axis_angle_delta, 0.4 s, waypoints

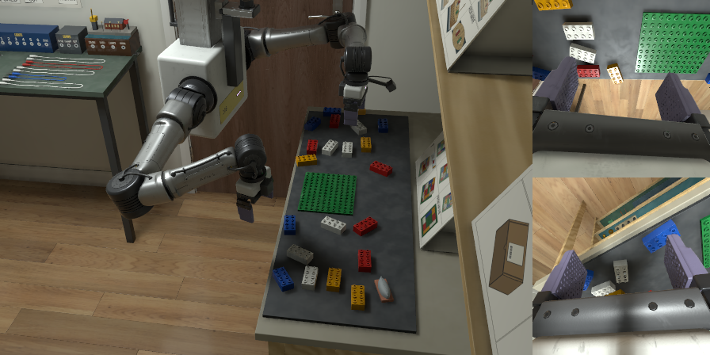R 350 -474 126, 2 9 -100, 18 98 9, 94. L 518 -73 213, 0 0 -100, 0 -100 0, 94. Base. Camera 829 -1657 1119, -29 76 -58, 94 33 -3

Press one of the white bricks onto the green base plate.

right position: 9.1 -2.7 -1.3; rotation: -0.01 0.22 -0.98 5.1
left position: 0.0 0.0 0.0
base: 0.0 0.0 0.0
